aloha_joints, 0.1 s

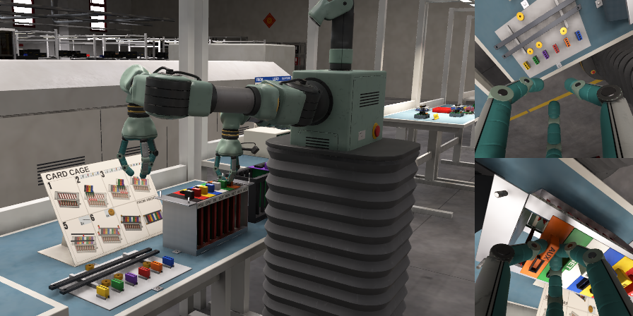R joints 71 23 -80 108 -147 118 133, 445 -53 196, 3 3 -100, 0 100 3, 7, tips 0 -18 145, 5 6 144, -5 6 143. L joints 106 74 -101 113 -121 112 -88, 408 409 315, 0 0 -100, 1 -100 0, 34, tips 0 25 147, 21 -12 147, -22 -12 147. Torso joints 449. Base. Camera -562 1376 627, 55 -81 -20, -83 -56 2
[1.851, 1.283, -1.770, 1.966, -2.112, 1.956, -1.528, 0.24, 0.000, 0.025, 0.147, 0.021, -0.012, 0.147, -0.022, -0.012, 0.147, 1.242, 0.400, -1.390, 1.892, -2.570, 2.065, 2.321, 0.05, 0.000, -0.018, 0.145, 0.005, 0.006, 0.144, -0.005, 0.006, 0.143, 0.449, 0.000, 0.000, 0.000]

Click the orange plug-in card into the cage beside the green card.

[1.851, 1.282, -1.770, 1.964, -2.112, 1.956, -1.528, 0.24, 0.000, 0.025, 0.147, 0.021, -0.012, 0.147, -0.022, -0.012, 0.147, 1.239, 0.399, -1.390, 1.889, -2.570, 2.062, 2.320, 0.07, 0.000, -0.020, 0.145, 0.006, 0.008, 0.144, -0.007, 0.008, 0.143, 0.449, 0.000, 0.000, 0.000]
